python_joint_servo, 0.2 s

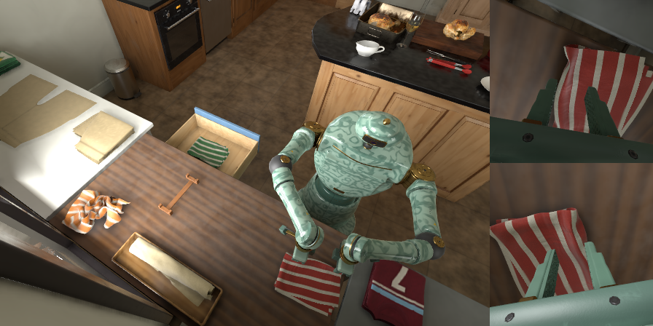R joints 126 11 -101 62 -108 109 95, 650 -69 895, 1 0 -100, -99 -16 -1, 34. L joints 113 18 -78 78 -137 130 112, 611 83 894, 1 1 -100, 99 15 1, 37. Torso joints 136. Base. Camera 1018 -119 1920, -51 -28 -81, -50 87 2
right.servo_j([2.195, 0.184, -1.770, 1.076, -1.877, 1.910, 1.658])
right.gripper.move(0.034)
left.servo_j([1.975, 0.312, -1.365, 1.358, -2.395, 2.269, 1.956])
left.gripper.move(0.037)
torso.move(0.136)
base.move(0.000, 0.000, 0.000)

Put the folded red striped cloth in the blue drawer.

base.move(0.007, 0.000, 0.000)
